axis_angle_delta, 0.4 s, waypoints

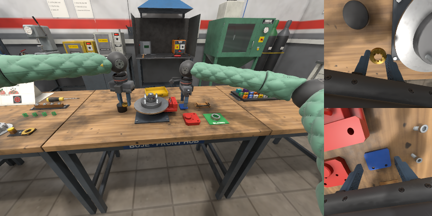R 798 -216 43, 0 0 -100, 100 -1 0, 72. L 725 131 97, 0 0 -100, -29 -96 0, 35. Base. Head -6 31. Camera 152 -10 410, 85 -9 -53, -10 -99 0

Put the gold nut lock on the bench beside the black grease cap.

right position: 0.0 0.0 0.0; rotation: -0.99 -0.04 0.16 0.3
left position: -0.6 4.1 -6.5; rotation: -0.03 0.03 -1.00 1.0; gripper: 2.5
base: 0.0 0.0 0.0
